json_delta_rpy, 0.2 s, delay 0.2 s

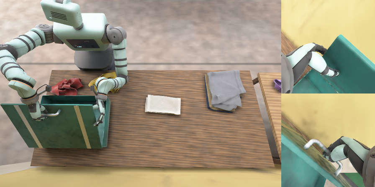R 649 -72 393, 0 0 -100, 100 0 0, 0, tips 13 36 103, 18 41 105, 4 35 101. L 657 129 336, 70 -71 -8, -70 -71 7, 63, tips 13 -1 104, 18 -77 105, 4 -77 105. Base. Camera 791 403 1135, -33 -1 -94, -1 100 -1

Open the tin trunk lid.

{"right": {"position": {"x": 0.7, "y": -0.3, "z": -0.8}}, "left": {"position": {"x": 0.2, "y": -1.6, "z": 0.3}}}
